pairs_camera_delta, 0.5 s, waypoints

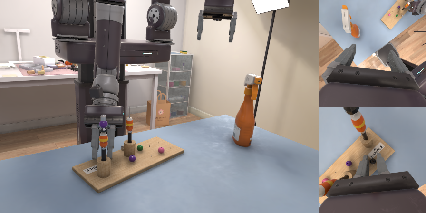R -142 119 597, 3 94 -33, -99 -3 -16, 25. L 186 -235 812, -14 98 -10, -98 -12 18, 94. Base. Camera 330, 6 -95 -30

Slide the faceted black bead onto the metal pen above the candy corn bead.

R: position x=+1 y=+1 z=-1 rotation rx=+0.0 ry=-0.5 rz=-0.2 grip=-10 | L: position x=+0 y=+0 z=+0 rotation rx=+0.0 ry=+0.0 rz=-0.1 | base forward=+0 left=+0 turn_left=+0.0
